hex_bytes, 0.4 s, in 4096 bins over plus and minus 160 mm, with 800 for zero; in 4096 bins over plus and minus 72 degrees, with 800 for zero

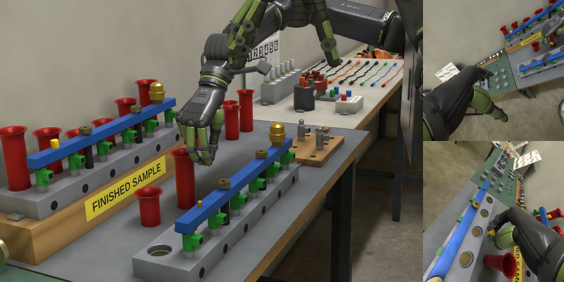R -24 376 1071, 1 100 1, -55 1 -84, 6, tips 15 36 124, 24 55 125, 6 58 125, -10 43 56, -22 41 51. L 88 124 716, 0 100 0, 97 0 -24, 96, tips 15 12 123, 21 -106 124, 4 -106 125, -13 -107 122, -28 -104 102. Base. Camera 519, -1 30 95, 100 4 0

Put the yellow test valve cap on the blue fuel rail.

A75CD46FF8097F77FFFFF800800800800800800800800800800800800800800800800800800800800800000800800800800800800800800800800800800800800800800800800
